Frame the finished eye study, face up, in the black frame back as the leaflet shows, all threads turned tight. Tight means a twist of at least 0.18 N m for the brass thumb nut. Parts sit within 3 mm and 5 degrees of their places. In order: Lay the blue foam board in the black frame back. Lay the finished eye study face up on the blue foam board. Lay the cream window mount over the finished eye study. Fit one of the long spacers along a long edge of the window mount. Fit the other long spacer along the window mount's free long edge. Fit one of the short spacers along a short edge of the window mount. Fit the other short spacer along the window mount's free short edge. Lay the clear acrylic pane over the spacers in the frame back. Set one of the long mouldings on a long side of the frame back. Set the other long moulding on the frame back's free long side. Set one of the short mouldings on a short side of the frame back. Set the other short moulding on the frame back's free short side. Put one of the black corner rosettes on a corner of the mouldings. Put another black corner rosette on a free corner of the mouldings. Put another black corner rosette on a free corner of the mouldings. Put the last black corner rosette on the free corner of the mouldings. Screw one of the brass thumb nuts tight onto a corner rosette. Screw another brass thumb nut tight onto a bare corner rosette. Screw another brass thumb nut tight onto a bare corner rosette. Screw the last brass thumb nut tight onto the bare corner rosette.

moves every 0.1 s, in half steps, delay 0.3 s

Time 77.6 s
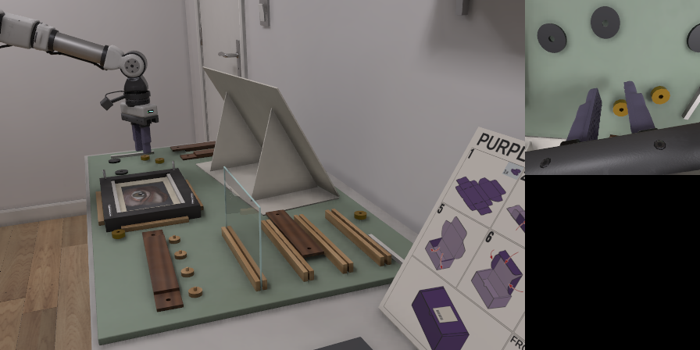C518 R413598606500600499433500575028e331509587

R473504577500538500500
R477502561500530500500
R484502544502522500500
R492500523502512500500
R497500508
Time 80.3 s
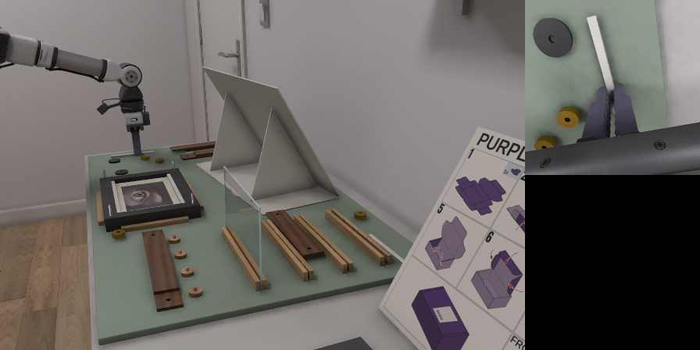C518 R403609635500600500474500597007e332521588

R505452481500502500500
R513458458500506500500
R519468434500508502500
R527478413500510502500
R531486400498510500500
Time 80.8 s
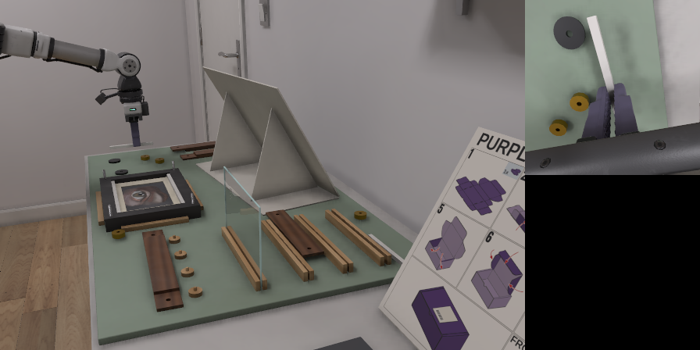C518 R403600632500600500475500597007e330516587

R532490394498512500500
R533490392498512500500
R535490392500512500500
R535492392500512500500
R533490392498514500500
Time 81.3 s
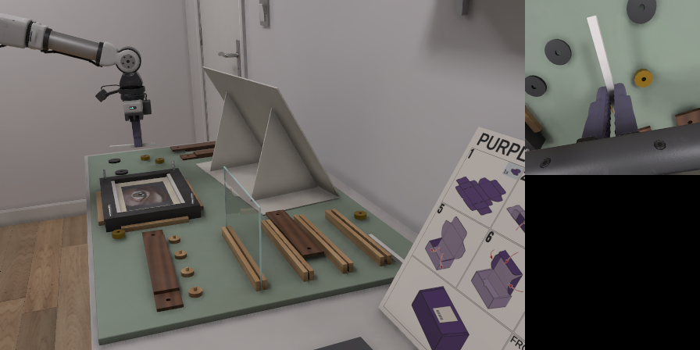C518 R410595609500600500484500599007e328509586

R533490392498512500500e528494503
R533490392498512500500e534496504
R532492394500512500500e544498503
R532492398500512500500e548494502
R530492406500512500500
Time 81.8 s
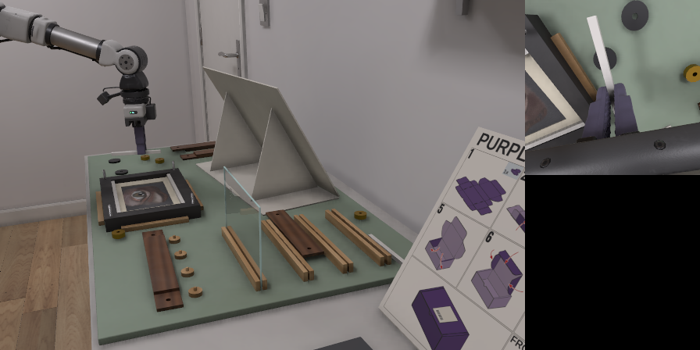C518 R419593581500600500495500600007e333505586

R522492429498508500500
R514494454498504500500
R506498479
R503500492500502500500
hold
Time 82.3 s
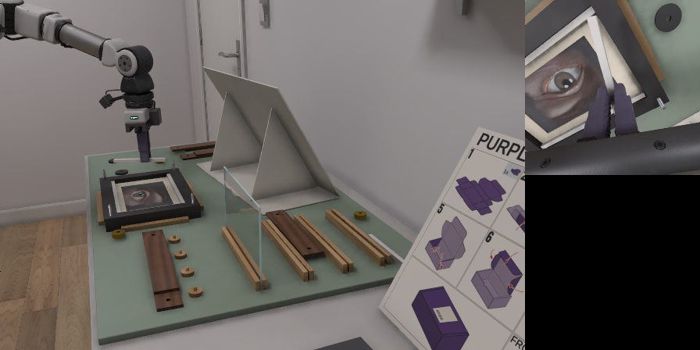C518 R426591558500600500504500600007e345504587

hold
R498510502
R498524502
R500540502
R500548502
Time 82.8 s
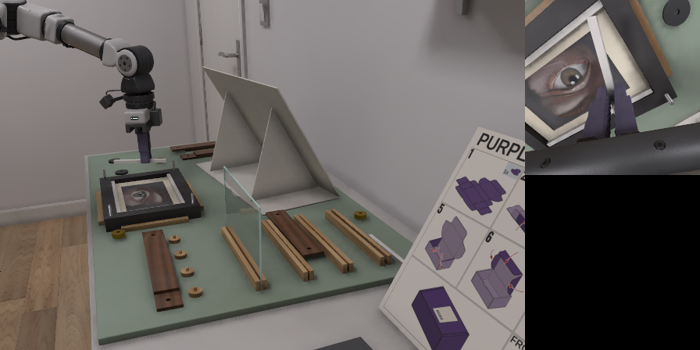C518 R427591557500600500505500600007e347504587

R500544502
R500536502
R500528500
R500520498
R500510500
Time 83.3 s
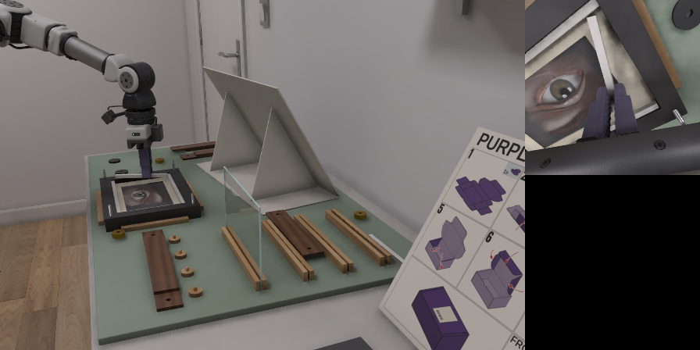C518 R426601557500600500505500600007e348509587

hold
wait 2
R500500500500498500510
R500500500500498500509
hold
hold
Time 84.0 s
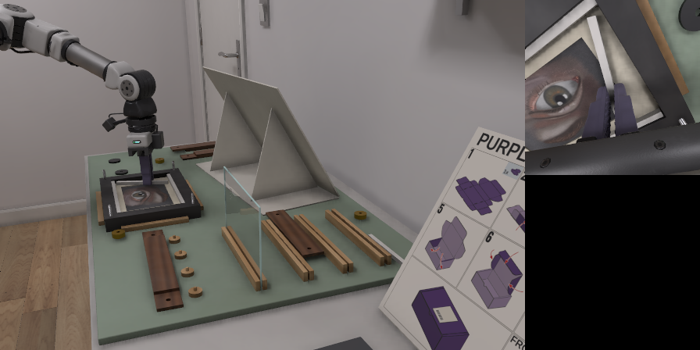C518 R426604557500600500505500600007e349511588

hold
hold
R500494500
R500482500
R499478496500494500500
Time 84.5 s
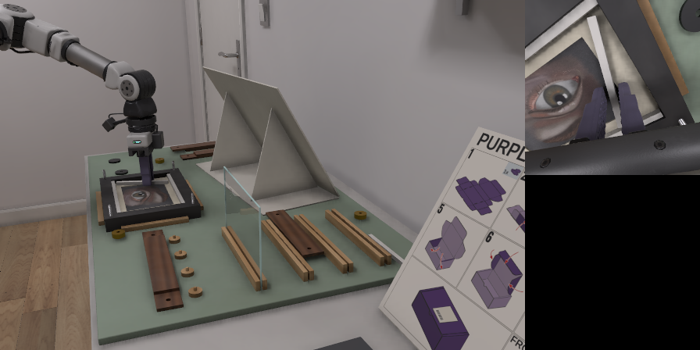C518 R426604557500600500504500600016e349511588

R496488487500482500500
R495498479500472500500
R496500477500468500500
R496500477500466500500
R496500477500466500500
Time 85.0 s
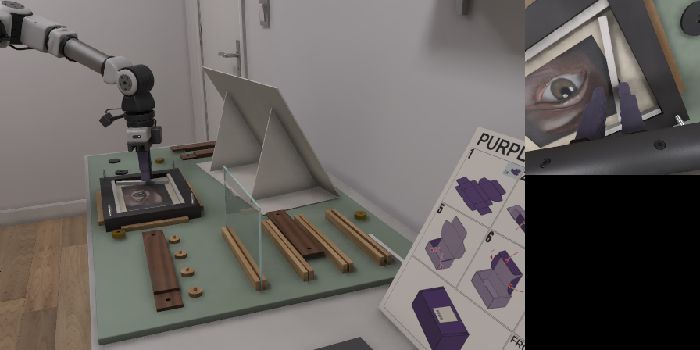C518 R426601555500600500496500600016e348509588

R497506481500474500500
R498516489
R497520504
R492512521
R488502534
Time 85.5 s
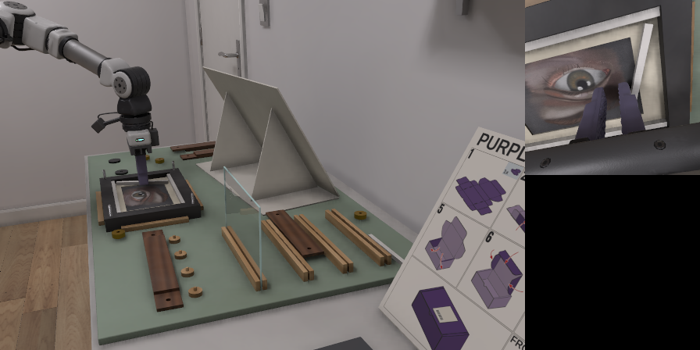C518 R425602550500600500470500595016e350510587

R487498538
R490500533
R494500523
R496500513
hold
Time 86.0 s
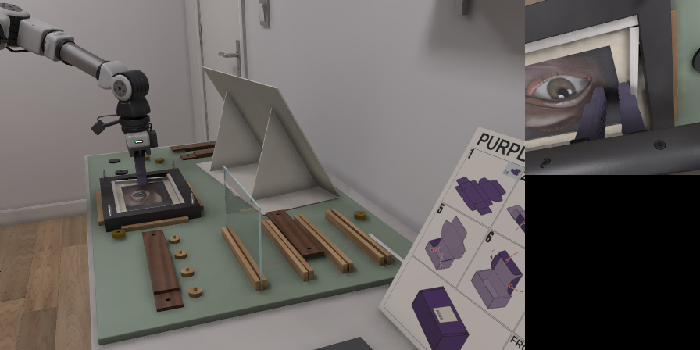C518 R423604556501600500470500595016e346511588

hold
hold
R501498496502498502500
R504490490
R506472491
R507452495500502500484
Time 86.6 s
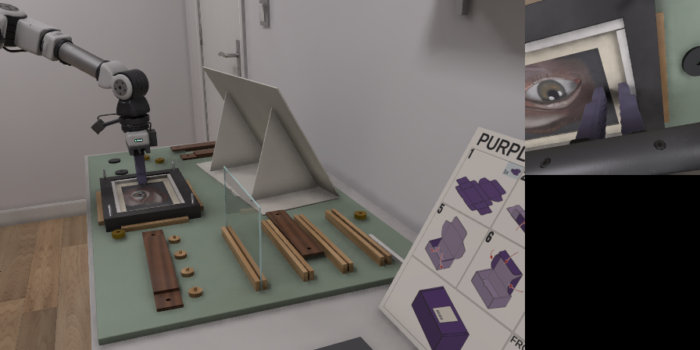C518 R422604558501600500470501595015e344510588

R513434498500508500500
R522424502500512500500
R534418504500516500500
R542412505500520502500
R546408506500524502500
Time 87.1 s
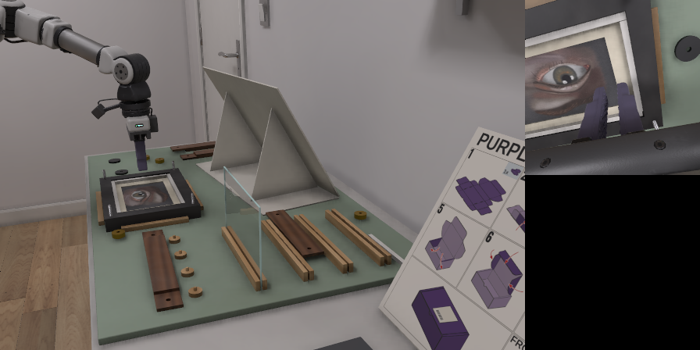C518 R424593557500600500473500596006e345505587

R548406506500526500500
R548406506500524500500
R548408506500524500500
R546412506500524500500
R541420507500522500500
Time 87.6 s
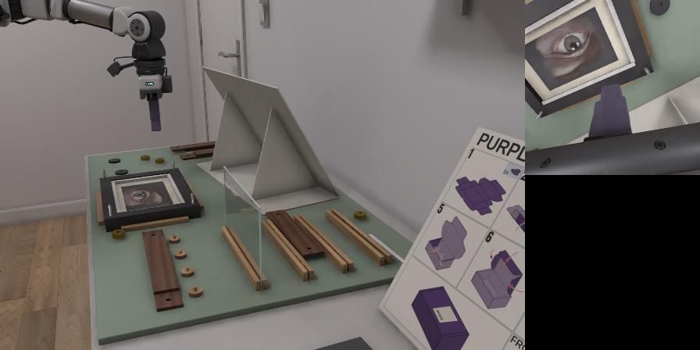C518 R435570559499600500492500600000e351495585

R532440505500514500500
R520464503500510500500
R510484502
hold
hold
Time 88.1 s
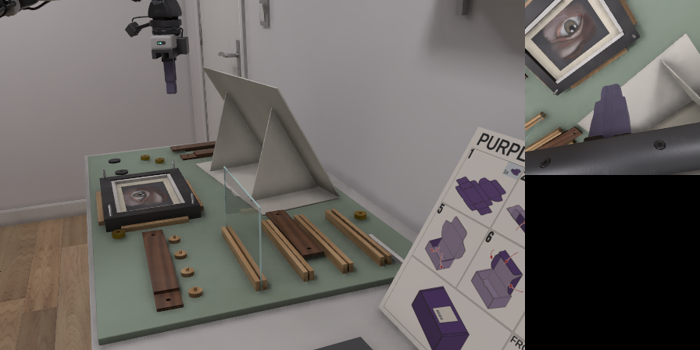C518 R445550560499600500509500600000e358489581

hold
B502498496
B506492486
B511483471
B516474456
B520467444
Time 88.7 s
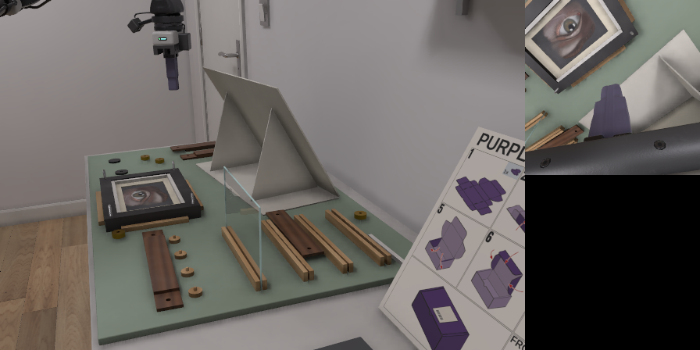C518 R446549560499600501511500599000e360488581

B522462436
R500500500 B523460432
B523460432
B522463437
B519468446
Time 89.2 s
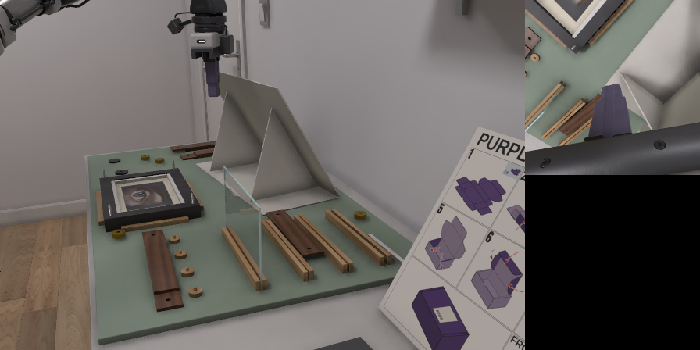C518 R475549530499600500526500596000e393488564

B515476458
B510484472
B504493487
hold
hold
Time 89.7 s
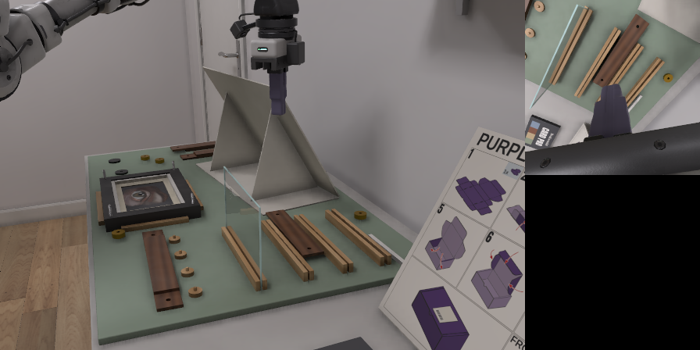C518 R505549483499600501546499589000e432488534

hold
hold
hold
hold
hold
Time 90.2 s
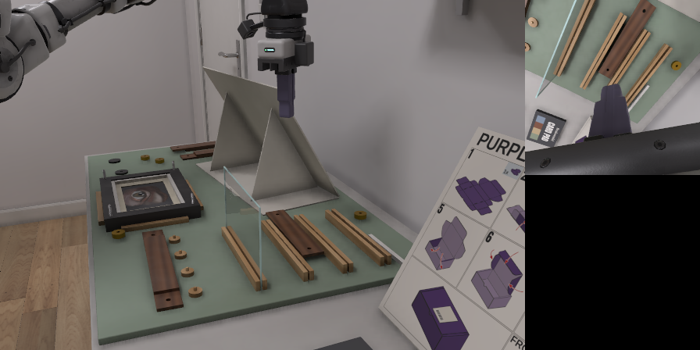C518 R507549479499600501548500588000e435488530

R511510498500506500500e514526502
R523524494500512500500e528548501
R542544489500522500500e542552491
R559560486500530500500e555550477
R570568482500536500500
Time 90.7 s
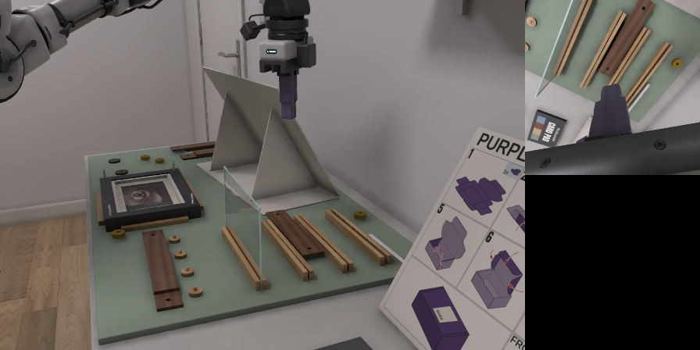C518 R509550478500600501550500586000e436490530

R574572480500538500500
R574572480500540498500
R574574480500540498500
R574574480500538498500
R574574480498538500500
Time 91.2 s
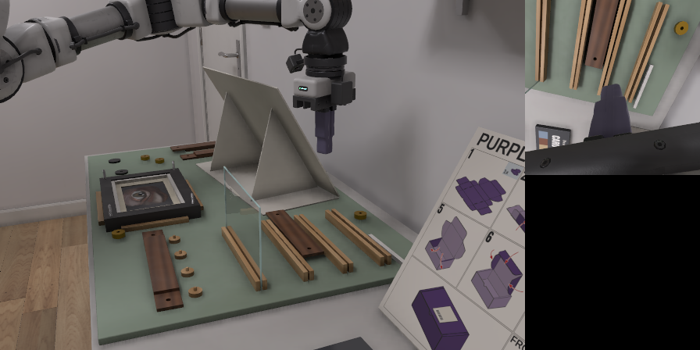C518 R525566474499600501573501569000e450503524

R574570482498538500500
R570566483500536498500
R553550487500528498500
R534534492500518498500
R517516497
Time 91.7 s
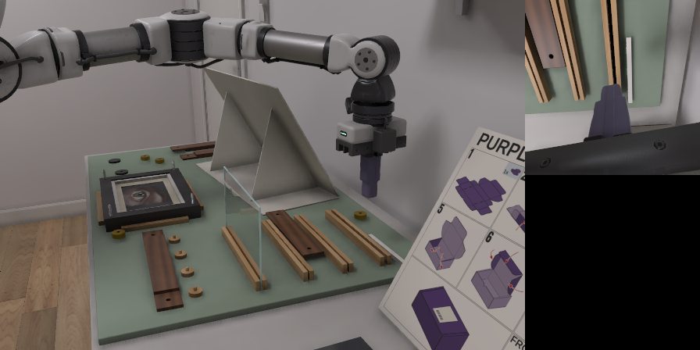C518 R543585469498600500591501541000e463516511

R506504499
hold
hold
hold
R500514500
R502530500
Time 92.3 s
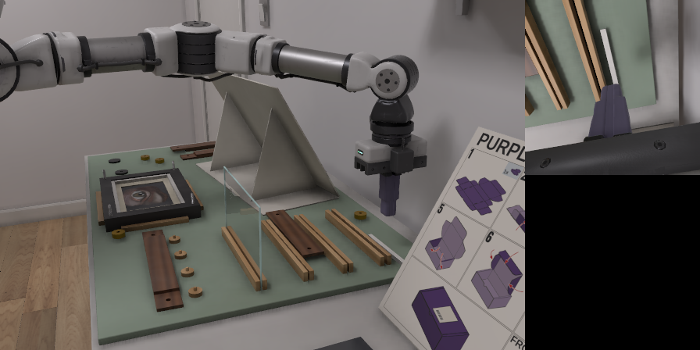C518 R549591467499600500595501530000e468521503

R502550500500502500500
R502558500
R500554500
R498544500
R500532500
R502522502
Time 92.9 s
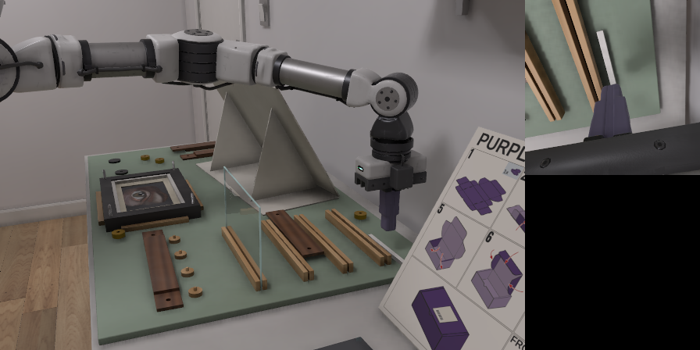C518 R550600467499600500596501529000e469525502

R508512503
R513504504
R517500505
R517500505
R511490504
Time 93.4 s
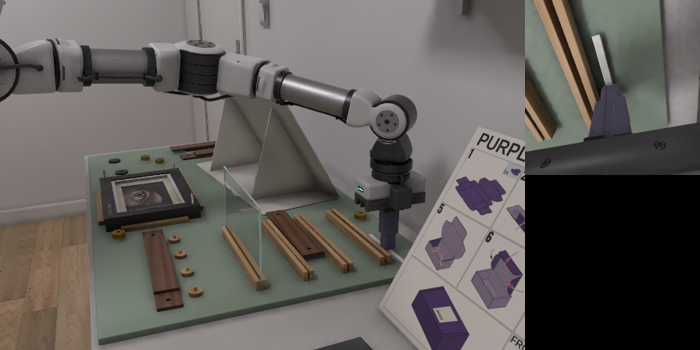C518 R550608467499600500596501529000e469529501

R504478501
R500460500
R500448500
R500440500
R500442500
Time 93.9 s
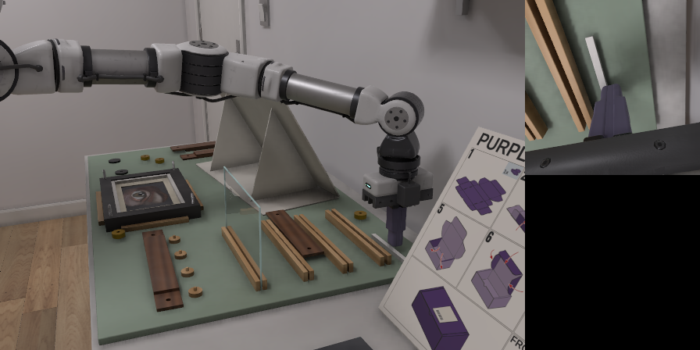C518 R553606468499600500596501529000e471529498

R498454500
R500468500
R500484500
hold
hold
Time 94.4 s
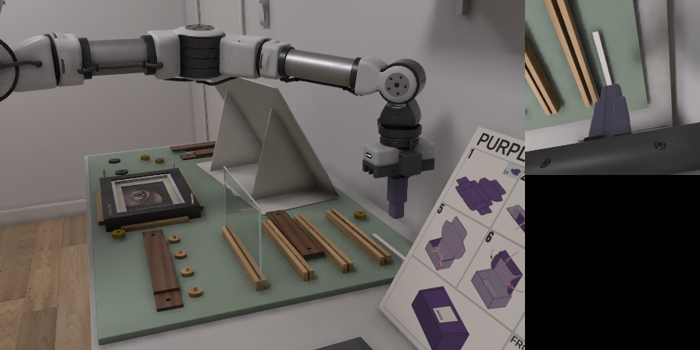C518 R553592468500600500596500529000e470522500

hold
R498514498500500500516
R496528497
R492548497
R490558498
R492556499
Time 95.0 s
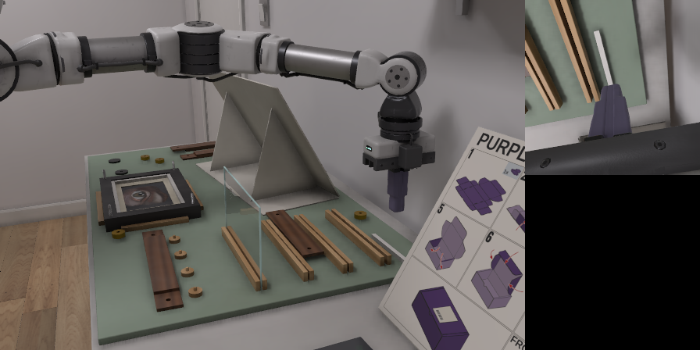C518 R553591468499600500596500530000e470521500

R494544499
R498534498
R498528498
R500524500
R500520500
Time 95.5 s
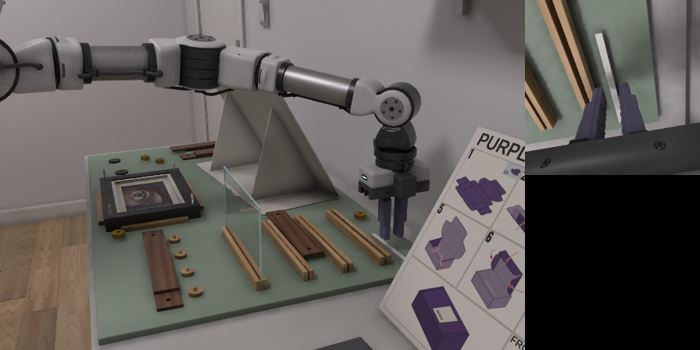C518 R551603468499600500596501530016e470527500

R502512500
hold
R500500502
R498500502500498500484
hold
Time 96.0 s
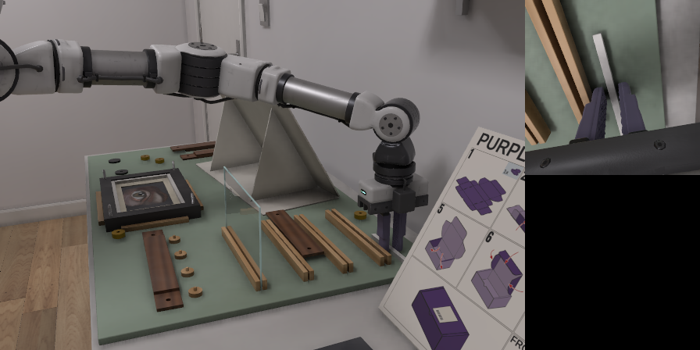C518 R551609467499600500596501529016e470530499

R500500500
hold
hold
hold
hold
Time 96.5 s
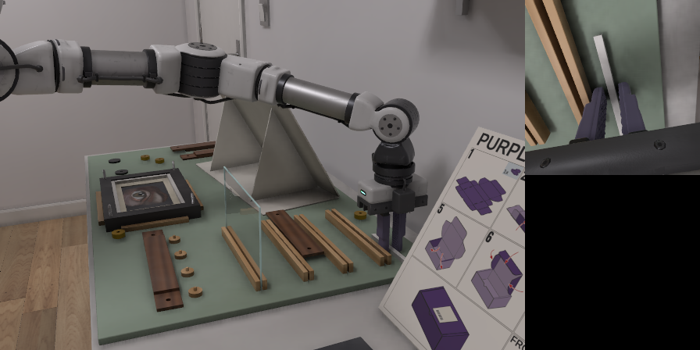C518 R551609468499600500595501530013e470530499

hold
R500488500
R500474500
R496456497
R487446494500496500500
R472440487500490500500
R457440478500484500500
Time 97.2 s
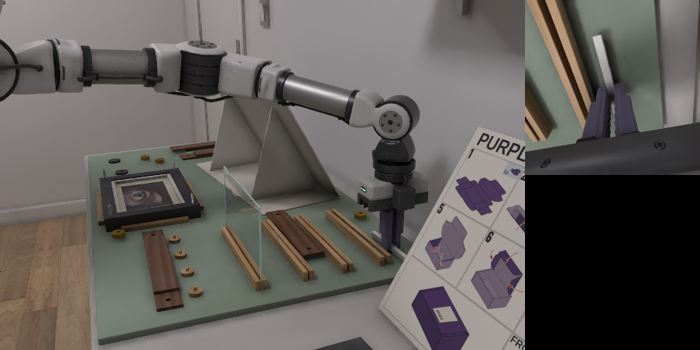C518 R551607468499600500595501530007e470529500

R438444469500480500500
R427446465500476502500
R421446462500474502500
R420444460500472502500
R418444460500472502500
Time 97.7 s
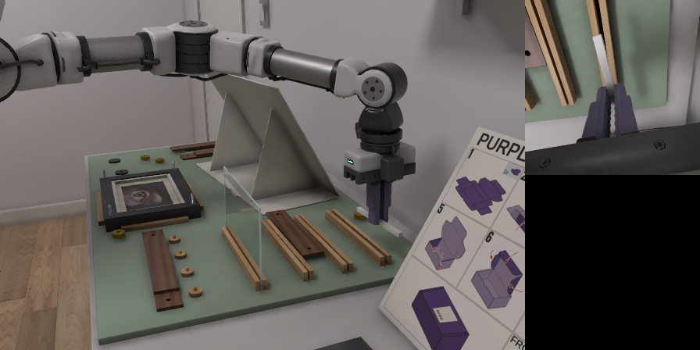C518 R543592463500600501592499540007e466520508

R418444460500472502500
R418444460500472500500
R418446460500472500500e479468519
R423448463498474502500
R431454466498476502500
